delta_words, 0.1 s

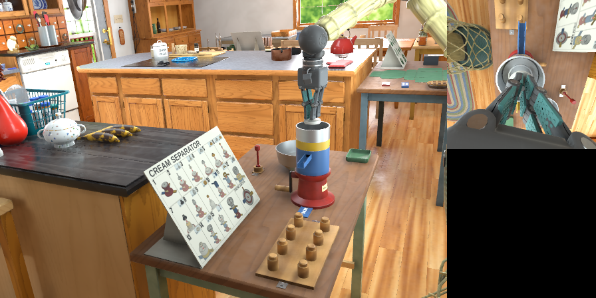R 263 358 1289, 0 100 1, -75 -1 66, 7. Base. Camera 668, -2 34 94, 100 7 0

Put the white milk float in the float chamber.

R right 1 down 25 near 1 tipaway 0 close 7 B500500500
